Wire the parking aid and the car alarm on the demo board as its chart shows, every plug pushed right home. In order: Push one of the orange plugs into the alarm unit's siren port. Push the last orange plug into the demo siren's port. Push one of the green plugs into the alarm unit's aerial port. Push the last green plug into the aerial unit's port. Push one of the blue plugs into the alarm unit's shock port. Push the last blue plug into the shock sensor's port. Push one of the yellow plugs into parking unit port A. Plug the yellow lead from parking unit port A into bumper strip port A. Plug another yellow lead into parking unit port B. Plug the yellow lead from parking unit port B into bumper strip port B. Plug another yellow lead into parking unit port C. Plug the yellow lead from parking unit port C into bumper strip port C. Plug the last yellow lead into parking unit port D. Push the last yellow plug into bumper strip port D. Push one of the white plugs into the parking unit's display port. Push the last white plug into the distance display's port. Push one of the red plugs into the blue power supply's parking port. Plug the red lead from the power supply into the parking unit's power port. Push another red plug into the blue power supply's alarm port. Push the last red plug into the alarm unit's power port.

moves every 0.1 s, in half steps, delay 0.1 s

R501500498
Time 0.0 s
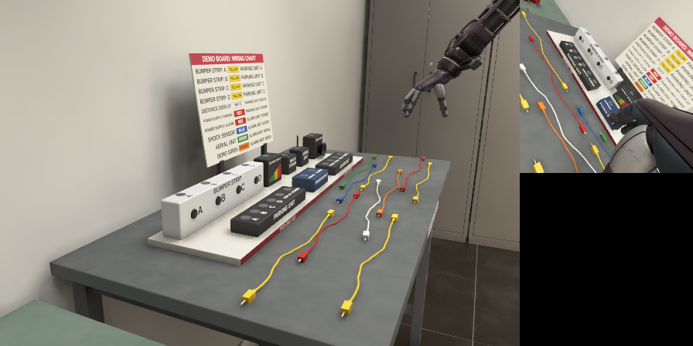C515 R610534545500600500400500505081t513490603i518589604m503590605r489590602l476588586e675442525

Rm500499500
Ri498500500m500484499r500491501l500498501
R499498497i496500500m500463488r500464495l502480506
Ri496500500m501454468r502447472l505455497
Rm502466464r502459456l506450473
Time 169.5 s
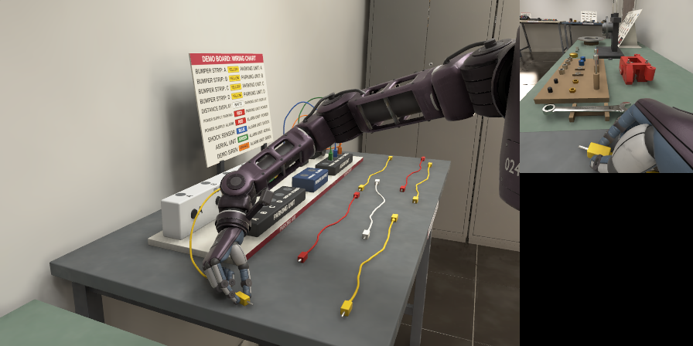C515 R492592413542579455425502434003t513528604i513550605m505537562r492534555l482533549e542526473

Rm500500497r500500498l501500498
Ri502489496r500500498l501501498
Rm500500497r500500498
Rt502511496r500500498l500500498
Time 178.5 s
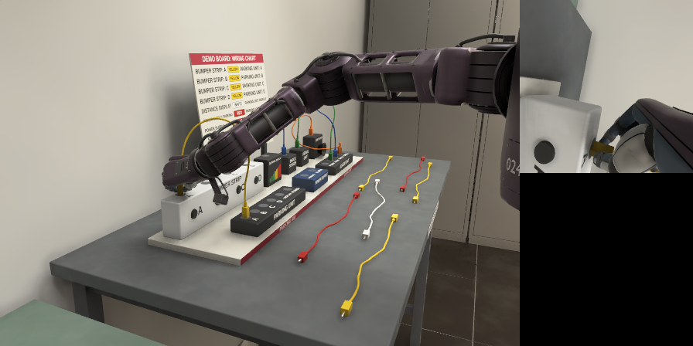C515 R457566479491560580400495493000t511532603i513551605m506538553r492536547l482535543e536507472

hold
hold
R502506501500500500500t503515494i503482493
R498496499t501500500i500499500
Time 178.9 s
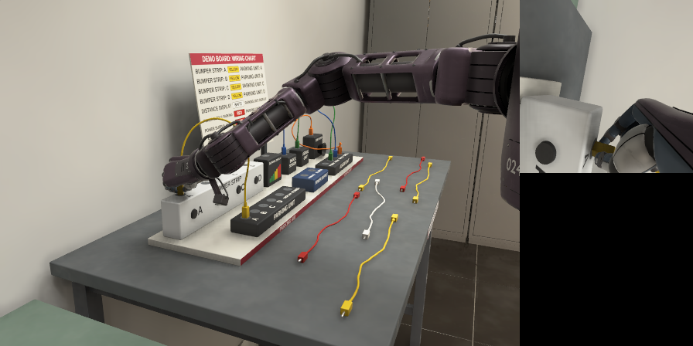C515 R457566479491560580400494493000t510532603i513551606m506538553r492536547l482535543e536507472

R496496501t501498500i500502500
R494496500t500496500i499504500
Rt501491500i500508499m500500502r500500501l500500501
R499494496t502490501m500500503r500499504l501498503
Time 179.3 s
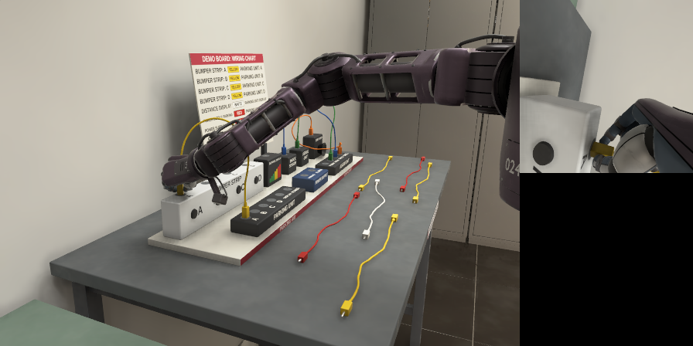C515 R456566479491560580400495493005t510528603i513553606m506538553r492536547l482535543e536507472

R504482482i500503500m500500504r500499503l500499503
R507464465t501497500m500500505r500498504l500499504
R520444452t501500500m500500505r500498503l500499503
R534432446m500500502r500498503e513462511
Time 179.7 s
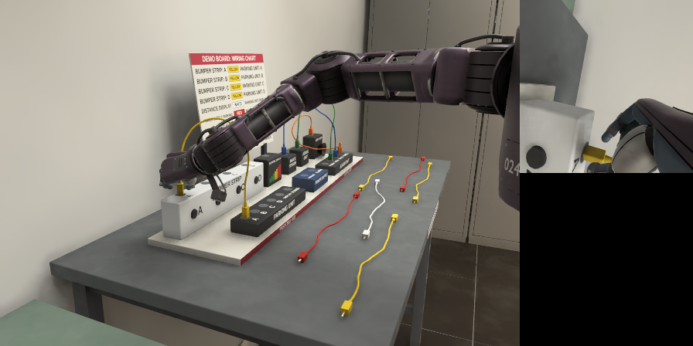C515 R456564477491560580400494493017t512519604i513560605m506538557r492535551l482534546e536505472

R560444450489494501500m499500502r500500502l501499502
R578462456477490499500
R579476465466498500500r500501501
R570482472464508501500
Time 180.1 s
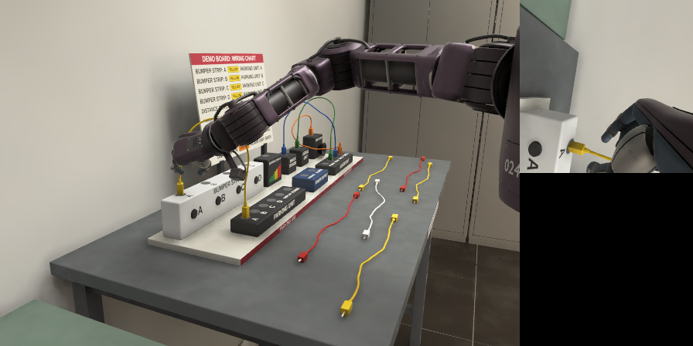C515 R464552466488563576401494490016t513520604i513559606m505537561r492533554l482532549e543500477

R563488474463514503500m500499501r500500501
R561492476463514503500
R564496479463514505500
R565498481463514505500
